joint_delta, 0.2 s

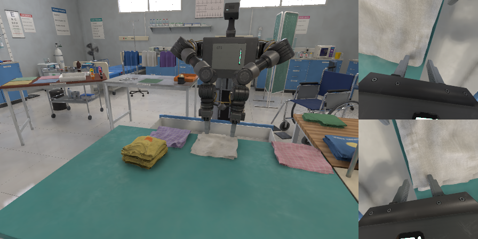R joints 97 0 -128 74 -50 14 78, 590 -56 825, 5 7 -100, 100 0 5, 48. L joints 95 4 -124 75 -54 12 74, 589 75 824, 4 -7 -100, -100 0 -4, 46. Torso joints 719. Base. Camera 1576 63 1277, -89 -25 -37, -27 96 0

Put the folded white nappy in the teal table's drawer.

R487494507483483490488500 L494494493490499496497500 T498 B500500500
